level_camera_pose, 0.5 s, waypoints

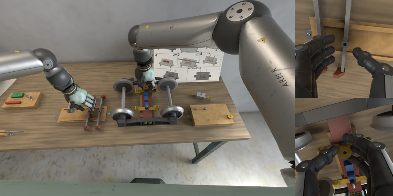R -8 563 481, 4 99 10, 99 -3 -10, 22, tips 0 -20 144, 23 7 146, 0 19 146, -23 12 146. L -309 616 377, 12 99 0, -99 12 -5, 32, tips 0 25 145, 23 -24 146, 0 -24 147, -23 -24 146. Base. Head 1 54. Camera 678, 0 81 58, 100 0 0
R498641370504599510599497490022t500500500i500500500m500500500r500500500 L423654344512599500401512495032t500500500i500500500m500500500r500500500 B500500500 E500500

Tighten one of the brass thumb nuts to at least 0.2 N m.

R499641370510599503552497414002t500528487i500488494m500480493r500483494
